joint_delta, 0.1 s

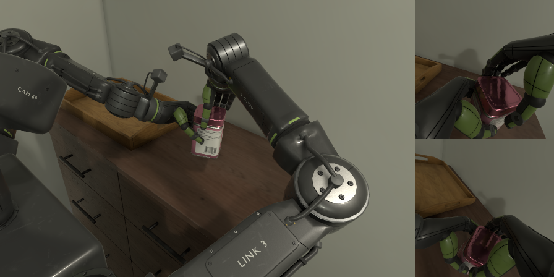R joints 109 20 -75 86 -91 76 -137, 502 38 1007, -6 16 -98, 87 50 3, 83, tips 16 0 124, 21 98 125, 4 98 125, -13 96 121, -28 93 108. L joints -48 139 62 126 51 -50 151, 498 45 959, 34 -72 -60, -91 -42 -1, 68, tips 13 -9 125, 20 -92 126, 4 -91 126, -12 -90 121, -28 -103 103. Torso joints 216. Camera 4 -365 1338, 66 53 -53, 65 -76 5

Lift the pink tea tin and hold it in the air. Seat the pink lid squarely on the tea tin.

R490510510497511492496513t499486498i500506500m500510500r500511500l500511495 L504500498499508501494485t503460491i500518500m501517498r499505500l500499499
